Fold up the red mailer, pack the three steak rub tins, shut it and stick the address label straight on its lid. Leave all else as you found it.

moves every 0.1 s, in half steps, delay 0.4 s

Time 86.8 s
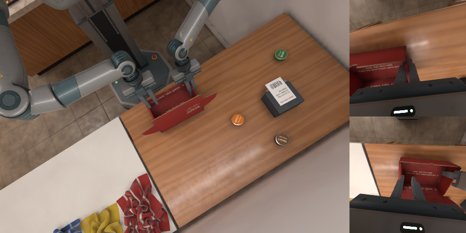C572 R441702324514597479591496542026e357619302 L486726343517593467589500546009e517627429

R630492520527522503500
R633500522525524502500
R632504524522526503500
R632506524521526501500
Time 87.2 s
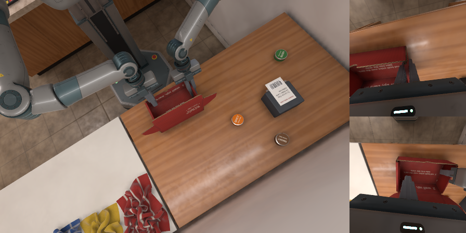C572 R446701324514598483591494540000e360619303 L486726343517593467589500546009e517627429

R630512527518524502500
R618532531513520502500
R601552535509512501500
R565558525
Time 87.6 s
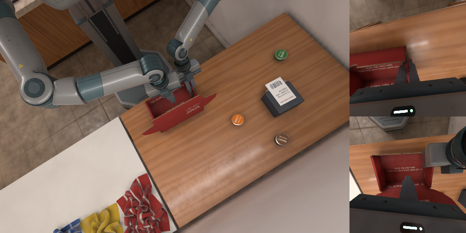C572 R467701327510599496596491527000e378620312 L486726343517593467589500546009e517627429

R529552514499502497500
R502544501
R492542495
R489554495
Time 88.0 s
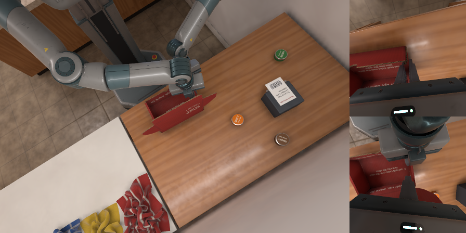C572 R488705331508600505599492515000e398623330 L486726343517593467589500546009e517627429

R489564495 L498500499500500500508
R489564495
hold
R502504497500500500510 L502504497
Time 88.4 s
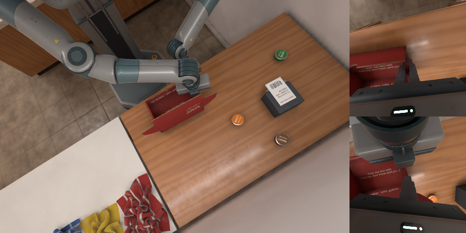C572 R492710333509599505599490514000e403625337 L486726343517593467589500546009e517627429

R502504497500500500505
hold
hold
hold
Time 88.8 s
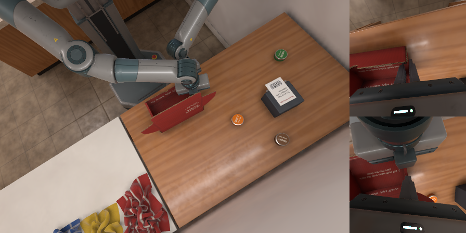C572 R492710333510599505598489514000e403625337 L486726343517593467589500546010e517627429

hold
hold
R496504502 L496500499 B500501499
L494500501 B500502499
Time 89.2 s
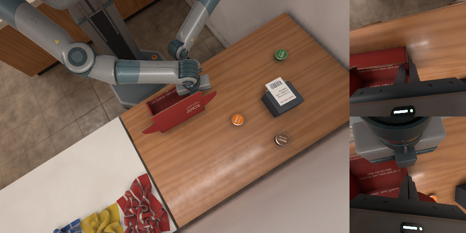C572 R492710333510599505599490514001e403625337 L487727343517593467588501547010e517627429

R493504503 L493500500500500500500 B501503499
R493504503 L492500502 B501504498
R491504503500498500500 L492500502 B501505497
R491504503 L490500501 B501506497
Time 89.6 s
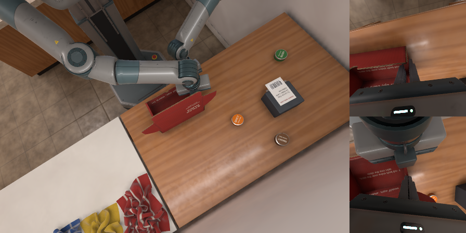C572 R492710333510599505598489514001e403625336 L487727343517593467588500547010e517627429

R489504502 L489500502500498500500 B502506497
R488504504501498498500 L486500503 B502507497
R488504504 L486500503 B502508496
R485504505501496498500 L485500502501498498500 B502509495
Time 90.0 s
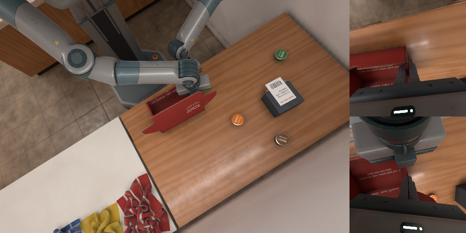C572 R492710333510599505599490513001e403625336 L487727343517593466589501546010e519628429

R485504505 L483500504501498498500 B503509495
R484504507498496499500 L483500504 B503510495
R482504506 L481500505500498500500 B503511494
R482504506 L481500505500498500500 B503511493
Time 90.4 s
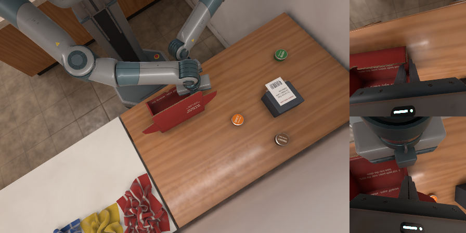C572 R493710333510599505599489513000e403625335 L487727343517593466589501546010e521628428

R482504506500496500500 L481500505500498500500 B503512493
R480504507 L479500504500498500500 B504513494
R480504507500496500500 L478500506500498500500 B504514493
R480504507 L478500506500496500500 B504514493
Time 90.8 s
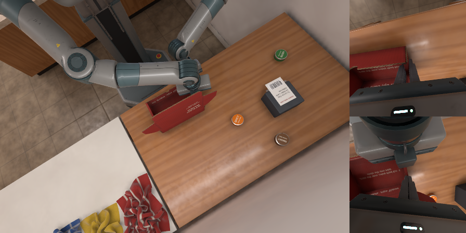C572 R493710333510599505599489513000e403625333 L487727343517593466589500546010e524629426

R478504506499496497500 L476500505 B504514492
R477504508499494497500 L476500505501496498500 B504515492
R475504507 L474500506 B504515492
R476504507500496500500 L474500506500496500500 B504516492
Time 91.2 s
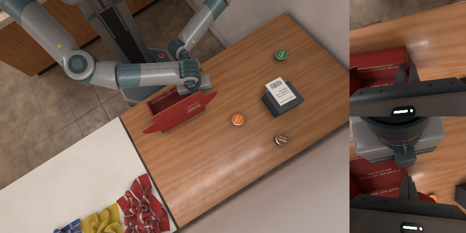C572 R493710333509599505599490513000e403626331 L488727343517593466589501546010e528631424

R475504509500496500500 L474500506e488504484 B505516491
R475504509500494500500 L474500506500496500500 B505517491
R476504507 L474500506 B504517491
R474504507500494500500 L472500506502496501500 B504517491
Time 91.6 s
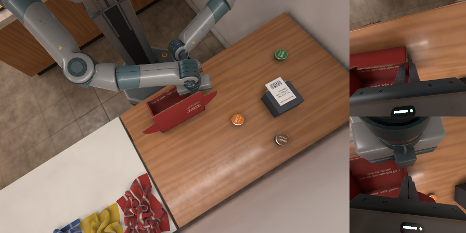C572 R493710333510599505599489513000e403626329 L488727343517593467589500547010e532632421

R473504509 L471500508502496501500 B505517491
R472504511501494498500 L471500508502496501500 B505517491
R473504509 L471500508500496500500 B505518491
R473504509499494497500 L471500508500496500500 B505518490
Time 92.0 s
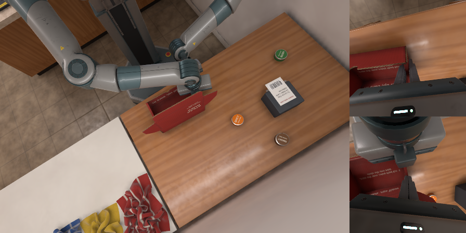C572 R493710333510599505599490513000e403626328 L488727343517593466589501546010e536633417

R473504509 L471500508501496498500 B505518490
R473504509500494500500 L472500507501496498500 B505517490
R472504509 L471500506500496500500 B505518491
R472504509500494500500 L471500506500496500500 B505518491
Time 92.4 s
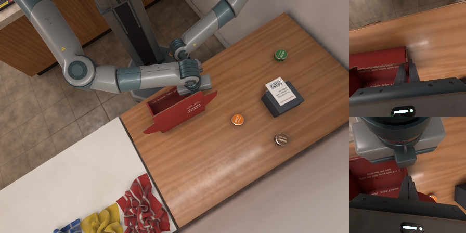C572 R493710333510599505599489513000e403627327 L488727343517593466589501547010e541635413

R473504507 L471500507500496500500 B505518491
R474504508498494499500 L473500508500496500500 B505517491
R474504509 L473500508500496500500 B504517491
R475504509500494500500 L473500506 B504517491
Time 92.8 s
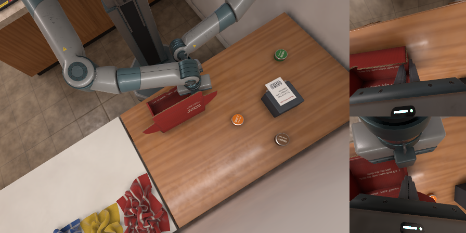C572 R493710333510599505599489513000e403627326 L488727343517593467589500547010e544637408

R475504509 L473500508500496500500e481506483 B504516491
R475504509500494500500 L473500508 B505516491
R475504509 L473500508500496500500 B505516491
R475504509501494498500 L474500507 B504516492
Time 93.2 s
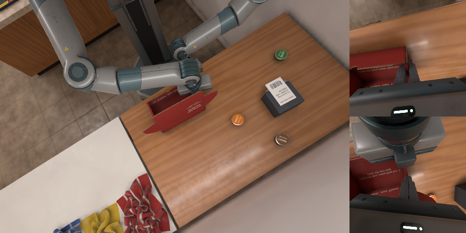C572 R494710333510599505599489513000e403627326 L488727343517593466588501547010e548639404

R477504508 L476500508500498500500 B504515492
R477504508500496500500 L476500508500498500500 B504514492
R478504509500496500500 L478500509500496500500 B504514492
R478504507498496499500 L476500506 B503513493
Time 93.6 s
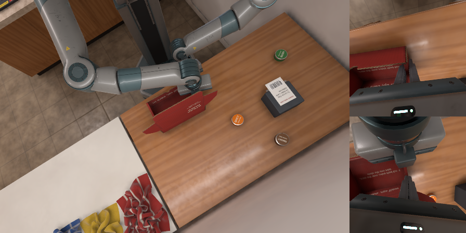C572 R494710333510599505599490513000e404627326 L488727343517593467588500547010e550641399

R478504507498496499500 L478500507500498500500 B503513494
R480504508500496500500 L478500507500498500500 B504512494
R480504508500496500500 L480500508 B504512494
R483504507 L481500506500498500500 B503511494
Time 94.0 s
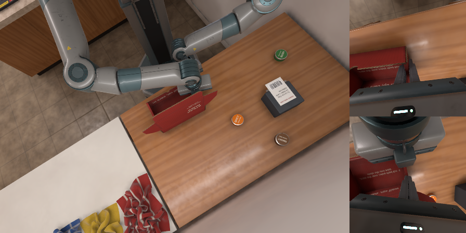C572 R494710333510599505599489513000e404627326 L488727343517593466588500547010e552642396

R483504507500496500500 L482500504500498500500 B502510494
R485504508 L484500505 B502509495
R485504508 L484500505500498500500 B502509495
R485504506501498498500 L484500505 B502508496
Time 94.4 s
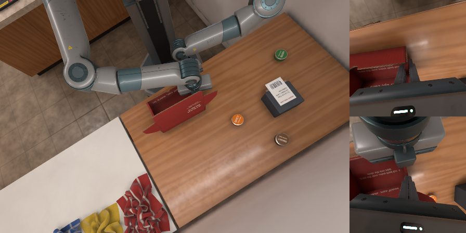C572 R494710333510599505599490513000e404627326 L488727343517593466589500547010e554644393

R487504506 L485500506500498500500 B502507496
R487504506500498500500 L488500505 B502506497
R488504505498498499500 L488500505 B502506497
R490504505 L491500503 B501505497
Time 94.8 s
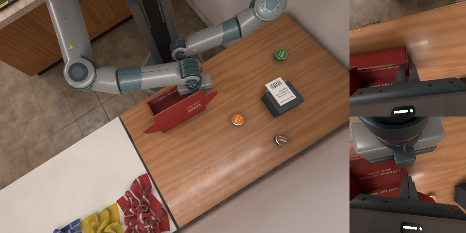C572 R494710333510599505599490513000e404627326 L488727343517593467588500547010e555645390

R492504504500498500500 L491500503500500500500 B501504498
R492504504500498500500 B501503499
hold
L495500503 B500501499
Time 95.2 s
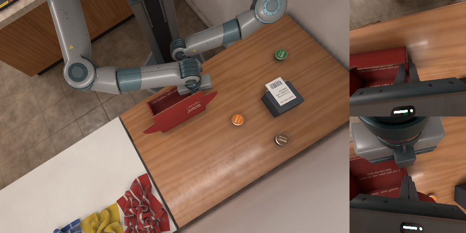C572 R494710333510599505599489513000e404627326 L488727343517593467588500547010e556646389

hold
hold
hold
R475464499500502500538 L499498502500500500540
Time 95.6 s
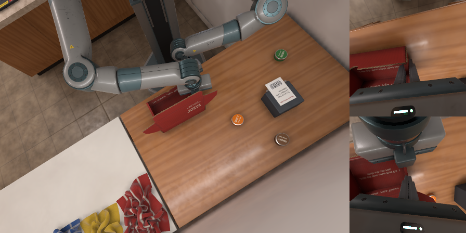C572 R494710333510599505599489514000e404627326 L488727343517593467588500547010e556647388

R447432494500504500500 L499498502500500500540
R413416483499510502500 L500498500500500500540
R388428478499514502500 L497490501500500500530
R375446472501520503500 L493452510
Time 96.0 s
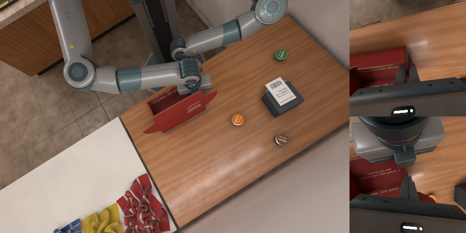C572 R494710333510599505599489514000e403627326 L488727343517593467588500547010e556647388

R368456466501524504500 L492408520e510464482
R369458462501528504500 L501382525498500499500e517448478
R369458457500530506500 L518382522497500497500
R371458456500530506500 L549406517493500496500
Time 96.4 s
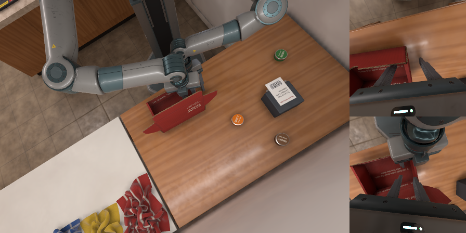C572 R480699330510599504599490508038e392620323 L488726343517593467588500547080e556647388

R372460454500532506500 L581432508492500493500
R372460452500532506500 L614458498488498492500e587454550
R374460448500534506500 L633476489488498492500e596454568
R377460443498534506500 L641486477488498492500e596452574
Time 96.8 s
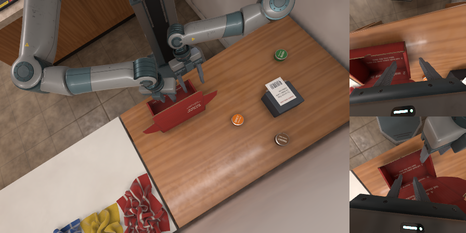C572 R459692324508600503599492492038e371615322 L488709347517592466589501547080e559640385

R382462436498536506500 L640492466490498493500e588454575
R386464427500538506500 L633492449491498495500e574454567
R391466418500542506500 L628494433495496496500e559454554
R396468411500544508500 L623494421e544456539
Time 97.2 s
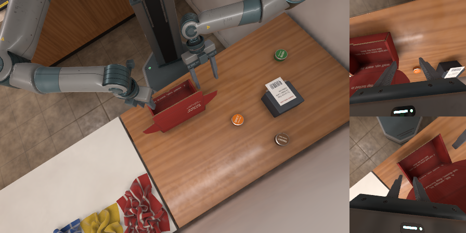C572 R438686315506600502596495474038e353610326 L506702346521589460588500547080e571633392

R402470411498542508500 L621494414498496499500e532460527
R430476436498530506500 L618496411498496499500e524466518
L614496408e514472509
R488494492 L609502404e505478497
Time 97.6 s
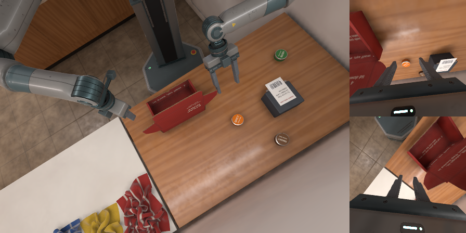C572 R419680303503600501589498454038e339605331 L528701337524587457588500548080e584625403

L608506402
L605512398
L600516395498502499500
L594520391498504499500e468504455
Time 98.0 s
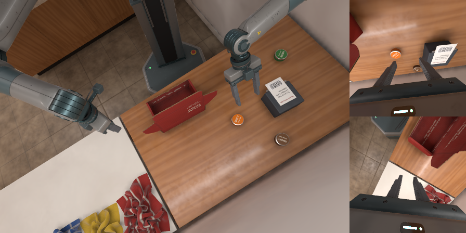C572 R408677293500600500580500440038e333602333 L547701322525587457587499550080e589619407

L593522390e459506443
L593524390498504499500
L587522395498504499500
L561514425
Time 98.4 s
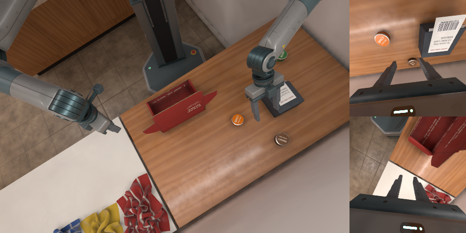C572 R408677293500600500580500440038e333601333 L564703305525587457587500550080e588617405

L531506459
hold
hold
hold
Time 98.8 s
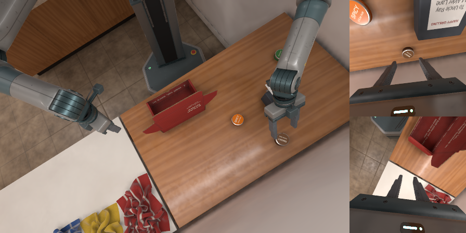C572 R408677293500600500580500440038e333601333 L579707287524587456588500548080e582618396

hold
hold
hold
L499500504
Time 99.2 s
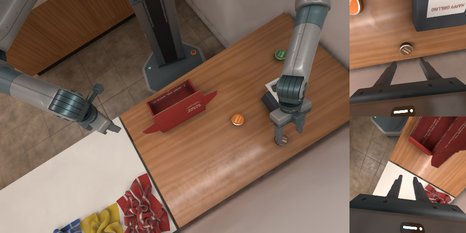C572 R408677293500600500580500440038e333601333 L582707284524586456588500547080e579619393

L499500504
hold
hold
L497534503
L496566505
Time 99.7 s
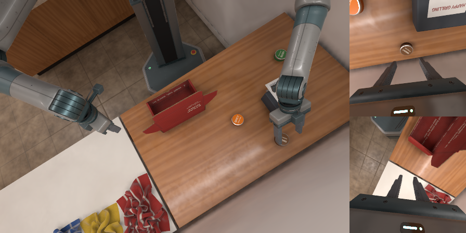C572 R408677293500600500580500440038e333601333 L582708284524586456588500547080e579619393

L494586506e464548482
L497580503500500500500
L499570504
L499560504
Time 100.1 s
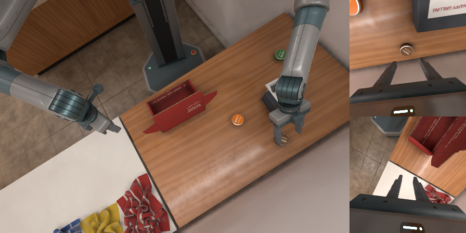C572 R408677293500600500580500440038e333601333 L581710284524586456588500547080e578620393

L501540504
hold
L499504502
hold
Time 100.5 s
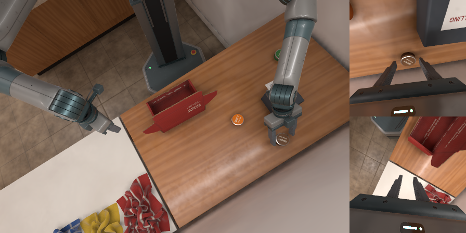C572 R408677293500600500580500440038e333601333 L581724284524587456588500547080e573627391

hold
L499500502500500500495
hold
L499500504500500500495
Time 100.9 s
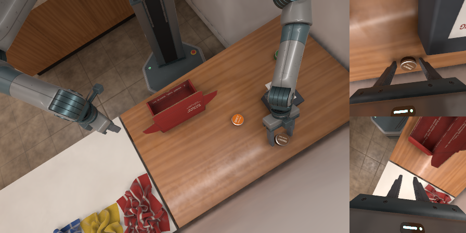C572 R408677293500600500580500440038e333601333 L581728284524587456588500547080e571630390

hold
L501500503500500500495
hold
L501500503500500500495
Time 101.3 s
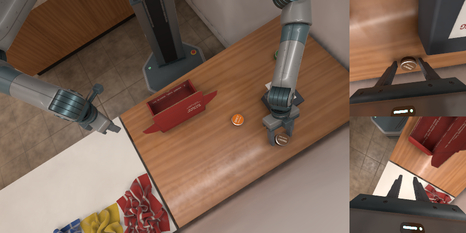C572 R408677293500600500580500440038e333601333 L581728284524587456588500547070e571630390

hold
L499500502500500500495
hold
L499500504500500500495
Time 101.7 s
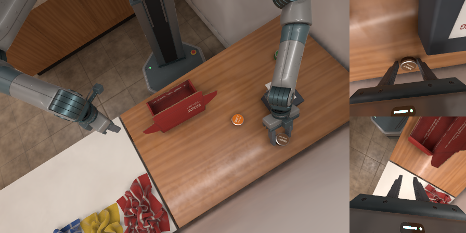C572 R408677293500600500580500440038e333601333 L581728284524587456588500547060e571630390

hold
L499474504500500500495
L499430504500500500504
L495390509e543438511
L485376522
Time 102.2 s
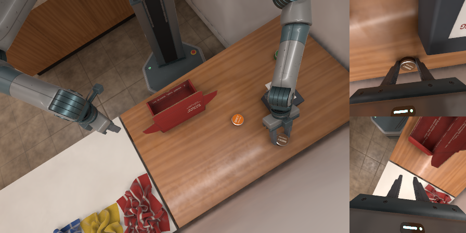C572 R408677293500600500580500440038e333601333 L581728284524587456588500547055e571630390

L467394546500498500500
L445422571
L425448592502496501500
L414464607502496501500e538486545
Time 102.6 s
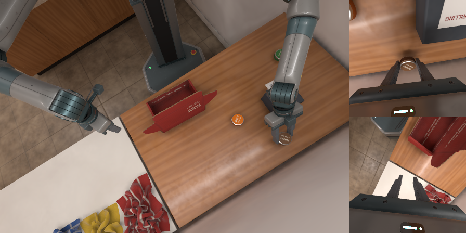C572 R408677293500600500580500440038e333601333 L581717284524586456588500547055e575626392

L408472614502496501500e531492541
L405478617500496500500e526494537
L400482613
L397486610
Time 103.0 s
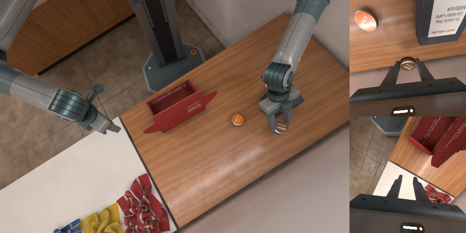C572 R408677293500600500580500440038e333601333 L572705295525586456588500548055e584618399

R499498502 L392492607
L386498603502502501500e491522495
L383500600e484526485
L382502597502504501500e476530476
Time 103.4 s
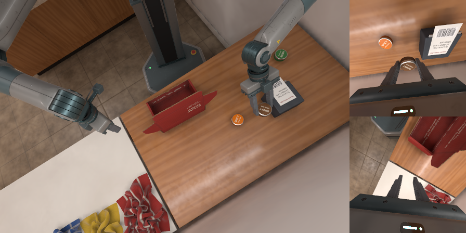C572 R408677293500600500580500440038e333601333 L556701314526586456587500550055e589616406

L380502590502504501500e466538468
L380502578e453544456
L376502556e435546438
L373504525500502500500e419546423
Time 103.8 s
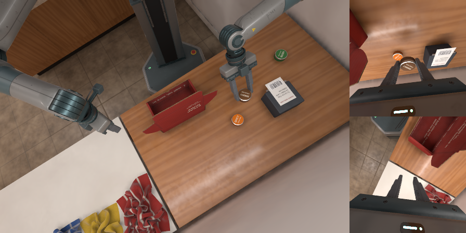C572 R408677293500600500580500440038e333601333 L538700330525586456587500549055e589620407

L368502493e402542411
L364502466e390538407
L362500451e380532408
L362500445e374524413
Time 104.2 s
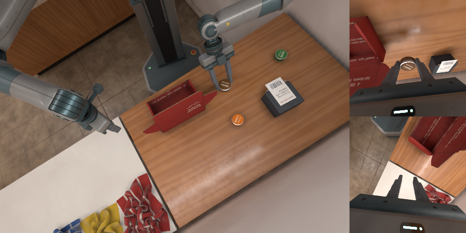C572 R408677293500600500580500440038e333601333 L519701342524587456588500548055e582626401

L362500445e372518419
L363498443e369516428
L365500443e371512437
L367500444e370512447
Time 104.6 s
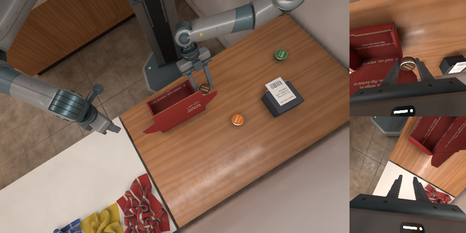C572 R408677293500600500580500440038e333601333 L497702336524587456588499547055e565633386

L380512448e381510459
L400526452e396514472
L430548457e422522488
L464572462e449532503
